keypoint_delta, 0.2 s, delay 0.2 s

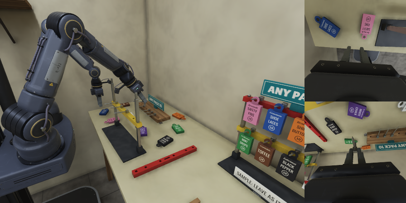R -52 339 846, 50 85 18, -41 5 91, 13. L -371 426 1008, 0 100 0, 49 0 -87, 28. Base. Camera 559, -1 38 92, 100 2 0

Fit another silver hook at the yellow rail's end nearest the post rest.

R453464419493499523501497498 L500500500
